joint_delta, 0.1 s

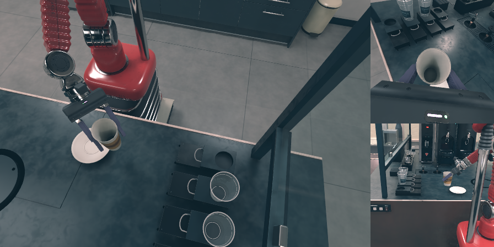R joints -15 -2 126 -124 -31 -80, 507 249 130, 42 55 -72, 79 -61 0, 74. Camera 743 538 806, -46 -8 -88, -22 97 3

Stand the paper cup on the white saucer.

R569493521525480445499
